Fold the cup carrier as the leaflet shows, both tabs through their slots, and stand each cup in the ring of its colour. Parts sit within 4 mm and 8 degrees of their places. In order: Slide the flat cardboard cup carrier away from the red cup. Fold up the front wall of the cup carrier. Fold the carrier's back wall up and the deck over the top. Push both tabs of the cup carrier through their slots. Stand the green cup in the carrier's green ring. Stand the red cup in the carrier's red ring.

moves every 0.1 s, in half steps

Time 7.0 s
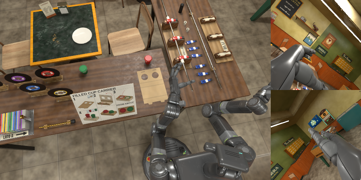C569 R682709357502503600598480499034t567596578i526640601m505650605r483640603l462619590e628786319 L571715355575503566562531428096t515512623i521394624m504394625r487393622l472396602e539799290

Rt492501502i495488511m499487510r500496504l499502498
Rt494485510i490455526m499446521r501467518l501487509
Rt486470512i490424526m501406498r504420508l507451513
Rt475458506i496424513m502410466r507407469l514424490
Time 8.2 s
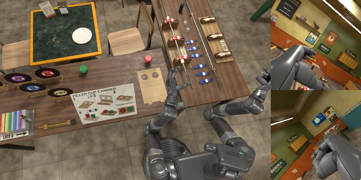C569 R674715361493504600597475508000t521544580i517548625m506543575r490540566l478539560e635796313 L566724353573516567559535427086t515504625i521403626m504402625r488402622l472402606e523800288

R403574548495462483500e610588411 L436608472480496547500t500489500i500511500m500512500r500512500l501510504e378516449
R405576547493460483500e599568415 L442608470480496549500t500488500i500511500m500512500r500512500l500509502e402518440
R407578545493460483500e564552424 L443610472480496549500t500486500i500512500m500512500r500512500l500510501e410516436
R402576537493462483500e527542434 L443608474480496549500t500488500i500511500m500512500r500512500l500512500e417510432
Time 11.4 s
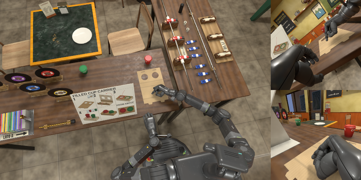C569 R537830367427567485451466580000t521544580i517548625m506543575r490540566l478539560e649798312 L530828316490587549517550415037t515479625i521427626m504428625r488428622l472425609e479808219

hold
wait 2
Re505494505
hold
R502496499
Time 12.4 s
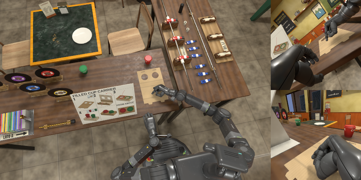C569 R538831367427567485451466580000t521544580i517548625m506543575r490540566l478539560e649798312 L530828316490587549517550415037t515479625i521427626m504428625r488428622l472425609e479808220

R501530504
R501522502
R502514499
R502508499
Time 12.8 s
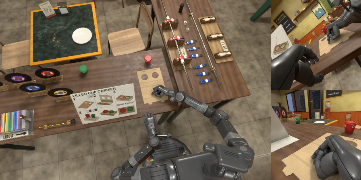C569 R538836367427567485451466580000t521544580i517548625m506543575r490540566l478539560e646801310 L530828316490587549517550415037t515479625i521427626m504428625r488428622l472425609e479808220

R500502494
R498502486i500498500 L502498499
R496502476
R494502472
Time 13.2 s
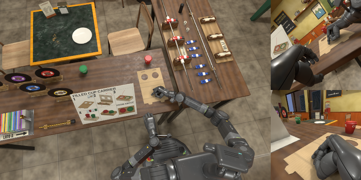C569 R537836365427567485452465580000t521544580i517548625m506543575r490540566l478539560e647801310 L530828316490587549517550415037t515479625i521427626m504428625r488428622l472425609e479808220

R493502469
R495502466e513498501
R495502466e510504493
R495502466e506514484
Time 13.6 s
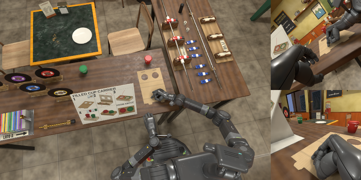C569 R536836359427567485452465580000t521544580i517547624m506543575r490540566l478539560e650801310 L530827316490587549517550415037t515479625i521427626m504428625r488428622l472425609e479808219

R493502467i500501500
R493502467
R493502469
R493500469
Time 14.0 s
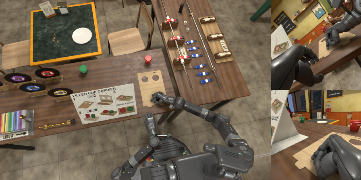C569 R534836353427567485452465580000t521544580i518546624m506543575r490540566l478539560e650806304 L530828316490587549517550415037t515479625i521427626m504428625r488428622l472425609e479808219

R493500469
R493500469i499502501
R495500468
R496500470i499503501
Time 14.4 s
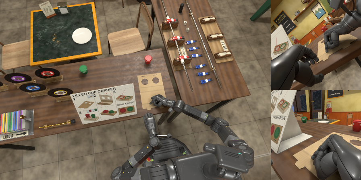C569 R533836347427567485452466580000t521544580i517547624m506543575r490540566l478539560e649810299 L530827316490587549517550415037t515479625i521427626m504428625r488428622l472425609e479808219

R493502469
R494502471
R493500469
R494500471
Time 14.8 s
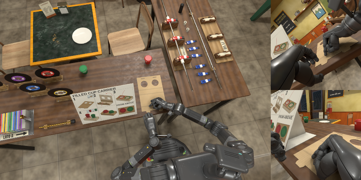C569 R532836341427567485452466580000t521544580i517550625m506543575r490540566l478539560e648814293 L530827316490587549517550415037t515479625i521427626m504428625r488428622l472425609e479808219

R494502471
R494500472i500499499
R496500476
R498500484i500498499
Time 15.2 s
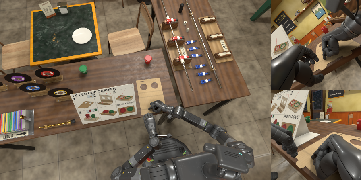C569 R531836336427567485452466580000t521544580i517547624m506543575r490540566l478539560e647817288 L530827316490587549517550415037t515479625i521427626m504428625r488428622l472425609e479808219

R500500492i500501500
Ri500501500
hold
hold
R497502497500504500500
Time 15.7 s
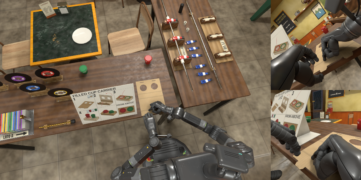C569 R530836335427567485452466580000t521544580i518546624m506543575r490540566l478539560e647818287 L530827316490587549517550415037t515479625i521427626m504428625r488428622l472425609e479808219

R495502491502508499500
R492502486
R491502482
R489502482
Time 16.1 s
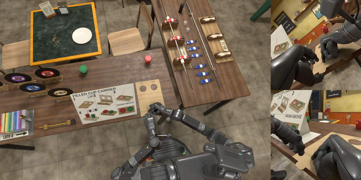C569 R529836333427567488454465582000t521544580i518546624m506543575r490540566l478539560e644821282 L530827316490587549517550415037t515479625i521427626m504428625r488428622l472425609e479808219

R489502482498500501500
Ri499502500
R498502494
hold
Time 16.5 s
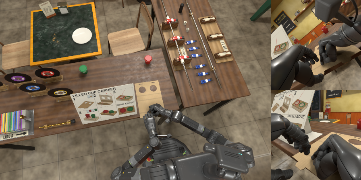C569 R528836330427567488455465582000t521544580i518546624m506543575r490540566l478539560e643822280 L530827316490587549517550415037t515479625i521427626m504428625r488428622l472425609e479808219

Ri499503500
Ri499503500
R500498500i499504501
R500492500500502500500i499505501
R513484511i499505501
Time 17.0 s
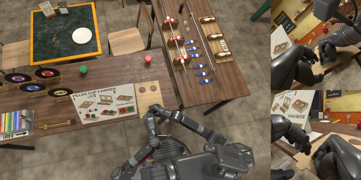C569 R528836330427567488455465582000t521544580i517547624m506543575r490540566l478539560e643822279 L530827316490587549517550415037t515479625i521427626m504428625r488428622l472425609e479808219

R539478527i499502501
R562480543i500501500 L516498504
R574488548 L544500509500502500500
R578496551 L564502513500504500500
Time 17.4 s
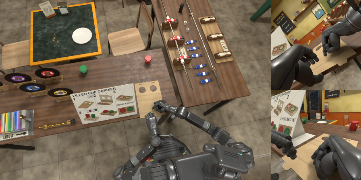C569 R539833338427567489455465582000t521544580i517548624m506543575r490540566l478539560e652819284 L535828317491587549516550415037t515479625i521427626m504428625r488428622l472425609e482810221

R578498549i500499500 L571502516
R576496549i500498500 L571502516500504500500e557538534
R575498548 L570502514500504500500e557534534
R561504539i500501500 L555512512500504500500
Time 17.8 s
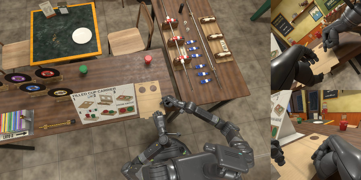C569 R554833348427567489455465582000t521544580i517546624m506543575r490540566l478539560e666811292 L549828320492587549514550414037t515479625i521427626m504428625r488428622l472425609e494818227

R533512522 L529530507
R508518506 L508540508
R498520499 L497538511
R498516499 L493528521
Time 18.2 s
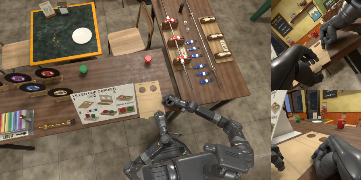C569 R557836349427567488455465582000t521544580i517548624m506543575r490540566l478539560e670808295 L551836322492587549513550414037t515479625i521427626m504428625r488428622l472425609e497820227

R500514500 L494516531
R500512500i499503501 L496502530
L497488519
L496478509e494496516
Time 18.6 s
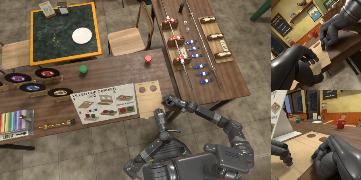C569 R557836349426566489456464582000t521544580i517548624m506543575r490540566l478539560e670807295 L550836326493587549514550414038t515480625i521427626m504428625r488428622l472425609e498820230

L498468507t500499500
L497462513502500501500
L497460519t500497499
Ri500502501 L497464528t500496499
